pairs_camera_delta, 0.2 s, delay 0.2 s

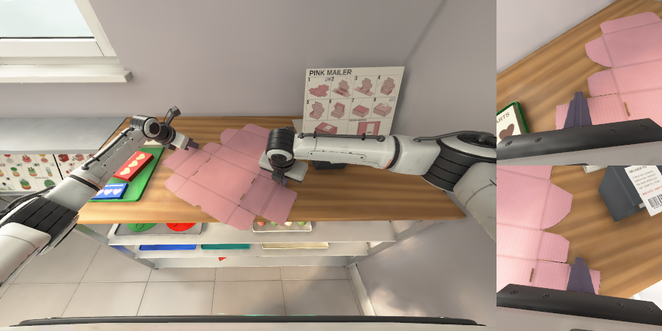R 130 60 602, 22 41 88, 87 32 -37, 0. L -235 -89 735, 26 10 96, 87 41 -27, 0. Base. Head 0 48. Camera 1353, 0 -67 -74

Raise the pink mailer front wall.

R: position x=+14 y=+10 z=-2 rotation rx=-1.2 ry=-5.6 rz=-6.5 grip=+1 | L: position x=-14 y=+50 z=-39 rotation rx=-3.9 ry=-7.3 rz=-5.6 | base forward=+0 left=+0 turn_left=+0.0 | head pan=+0.0 tilt=-0.1
